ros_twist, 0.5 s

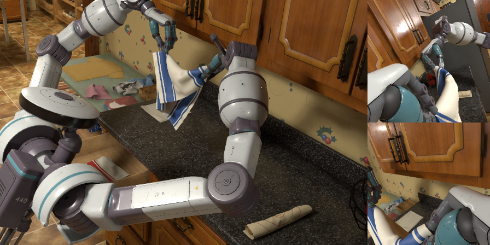R 670 -82 1378, -23 64 -74, 91 41 7, 0, tips 20 49 154, 30 64 155, 6 60 153. L 651 153 1403, -3 -34 -94, -37 88 -31, 0, tips 22 -52 152, 33 -67 155, 7 -53 151. Base. Camera -306 -1171 1957, 55 68 -47, 79 -60 6

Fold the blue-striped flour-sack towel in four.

right_twist: {linear: {x: -0.001, y: 0.001, z: 0.000}, angular: {x: 0.00, y: 0.00, z: 0.00}}
right_gripper: {position: 0.000}
right_thumb: {thumb_x: 0.000, thumb_y: 0.000, thumb_z: 0.000}
right_index: {index_x: 0.000, index_y: 0.000, index_z: 0.000}
right_middle: {middle_x: 0.000, middle_y: 0.000, middle_z: 0.000}
left_twist: {linear: {x: 0.000, y: 0.000, z: 0.000}, angular: {x: 0.00, y: 0.00, z: 0.00}}
left_gripper: {position: 0.000}
left_thumb: {thumb_x: 0.000, thumb_y: 0.000, thumb_z: 0.000}
left_index: {index_x: 0.000, index_y: 0.000, index_z: 0.000}
left_middle: {middle_x: 0.000, middle_y: 0.000, middle_z: 0.000}
cmd_vel: {linear: {x: 0.000, y: 0.000}, angular: {z: 0.000}}
